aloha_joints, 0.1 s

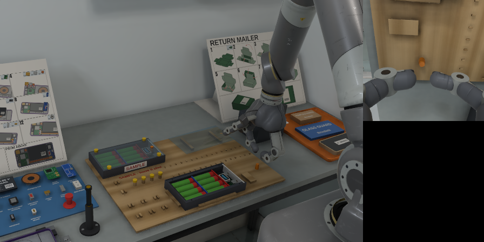R joints 6 34 -18 114 10 38 -49, 530 -172 61, 3 0 -100, 100 4 3, 17, tips 0 -22 158, 30 125 157, 0 19 160, -30 123 159. Torso joints 756. Camera -261 594 720, 75 -47 -47, -49 -87 7
[0.101, 0.598, -0.307, 1.985, 0.167, 0.670, -0.849, 0.11, 0.000, -0.022, 0.158, 0.030, 0.125, 0.157, 0.000, 0.019, 0.160, -0.030, 0.123, 0.159, 0.756]

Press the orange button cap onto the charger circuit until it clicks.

[0.119, 0.636, -0.286, 1.982, 0.195, 0.627, -0.852, 0.11, 0.000, -0.021, 0.158, 0.030, 0.125, 0.157, 0.000, 0.018, 0.160, -0.030, 0.125, 0.156, 0.756]
